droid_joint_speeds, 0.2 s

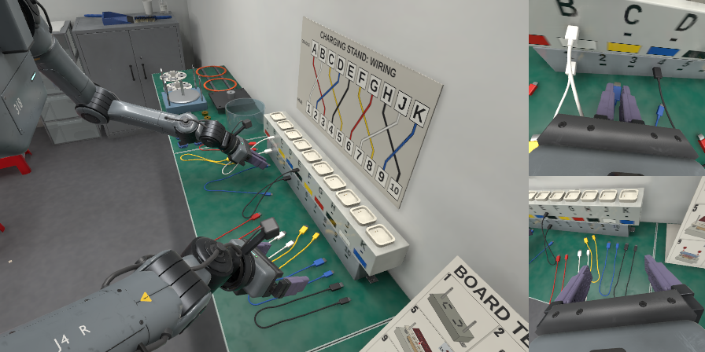R joints 38 84 -79 125 -2 -25 -104, 460 -314 196, 72 27 -64, 35 -94 0, 94. L joints 12 26 -34 85 -2 -37 -142, 606 201 55, 76 -11 -64, -14 -99 0, 15. Torso joints 524. Base. Camera 294 -663 713, 27 74 -61, 94 -34 1

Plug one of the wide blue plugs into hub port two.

[0.00, 0.01, 0.00, 0.00, 0.00, 0.00, 0.00, 0.00, 0.11, -0.12, 0.02, -0.16, 0.33, -0.21, 0.03, 1.00, -0.001, 0.000, 0.000, 0.00]
